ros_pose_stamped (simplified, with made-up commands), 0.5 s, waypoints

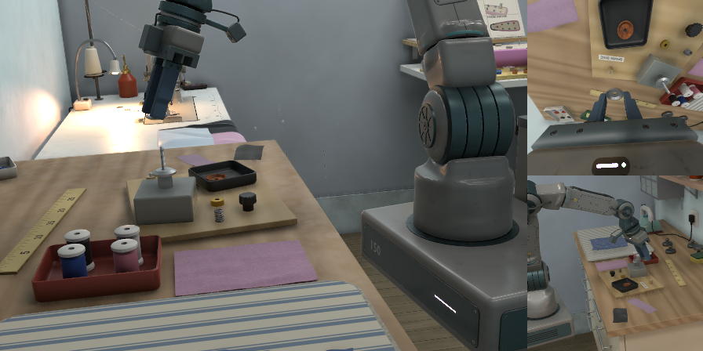R 489 -152 134, 38 6 -92, -16 99 0, 31. Camera 609 788 310, -27 -91 -30, -95 30 -5
pose: {position: {x: 0.4888, y: -0.1522, z: 0.1336}, orientation: {x: -0.078, y: 0.977, z: 0.015, w: 0.198}}
gripper: {position: 0.0306}

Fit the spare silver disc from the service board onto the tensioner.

pose: {position: {x: 0.4991, y: -0.0507, z: 0.1369}, orientation: {x: 0.020, y: 0.980, z: -0.006, w: 0.197}}
gripper: {position: 0.0283}
